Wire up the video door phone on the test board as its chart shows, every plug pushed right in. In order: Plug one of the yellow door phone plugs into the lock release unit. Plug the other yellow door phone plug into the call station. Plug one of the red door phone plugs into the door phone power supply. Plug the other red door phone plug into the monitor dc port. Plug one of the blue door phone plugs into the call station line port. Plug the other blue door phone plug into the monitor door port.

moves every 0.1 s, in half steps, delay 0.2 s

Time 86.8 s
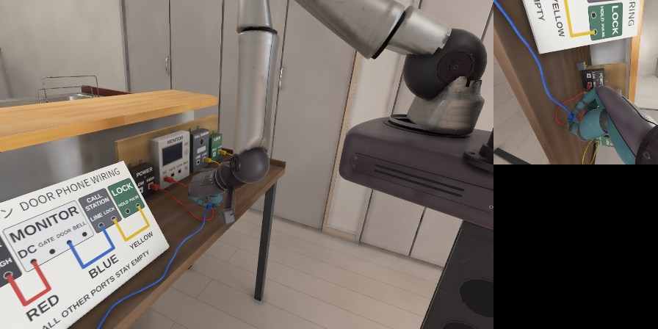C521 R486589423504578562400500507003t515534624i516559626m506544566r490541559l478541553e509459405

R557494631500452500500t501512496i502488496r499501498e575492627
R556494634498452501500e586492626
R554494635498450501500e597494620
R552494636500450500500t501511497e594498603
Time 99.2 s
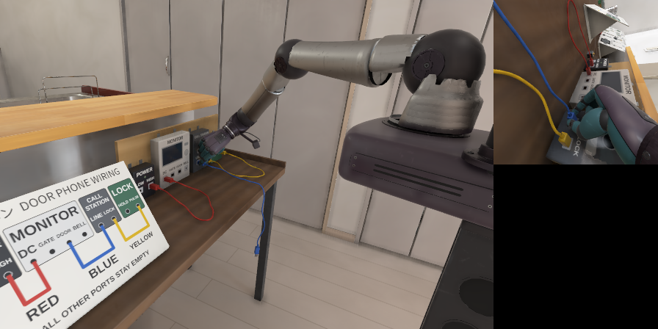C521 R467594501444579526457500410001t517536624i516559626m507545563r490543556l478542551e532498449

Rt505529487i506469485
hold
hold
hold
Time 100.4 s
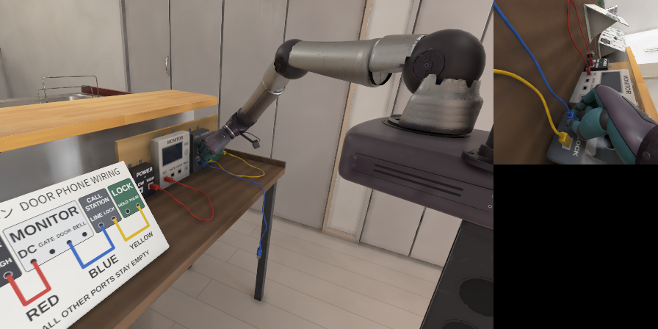C521 R466593501444579527457500410001t517536624i516559626m507545563r490543556l478542551e532498449

hold
hold
hold
hold
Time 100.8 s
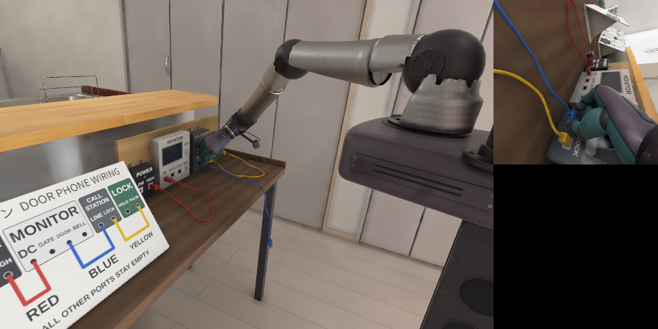C521 R466593501444579527457500410001t517536624i516559626m507545563r490543556l478542551e532498449

hold
hold
hold
hold
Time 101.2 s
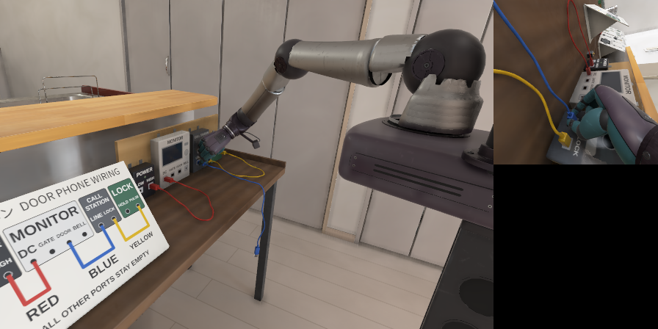C521 R466593501444579527457500410001t517536624i516559626m507545563r490543556l478542551e532498449

hold
hold
hold
hold
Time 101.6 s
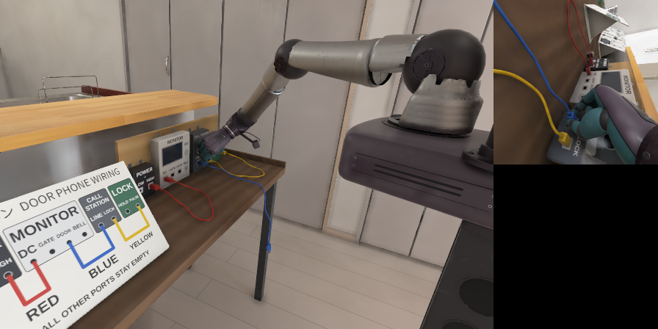C521 R466593501444579527457500410001t517536624i516559626m507545563r490543556l478542551e532498449

hold
hold
hold
hold
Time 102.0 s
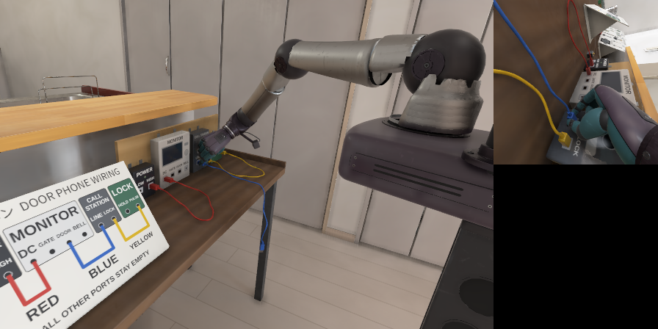C521 R466593501444579527457500410001t517536624i516559626m507545563r490543556l478542551e532498449

hold
hold
hold
hold
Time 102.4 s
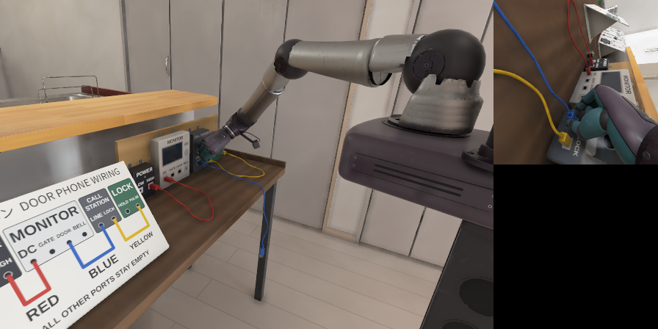C521 R466593501444579527457500410001t517536624i516559626m507545563r490543556l478542551e532498449

hold
hold
hold
hold
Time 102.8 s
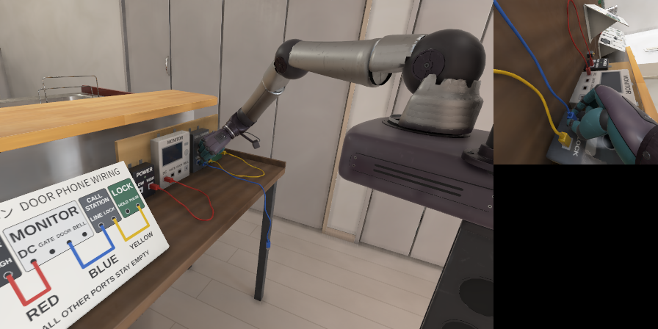C521 R466593501444579527457500410001t517536624i516559626m507545563r490543556l478542551e532498449

hold
hold
Rt506529486i506470485
hold
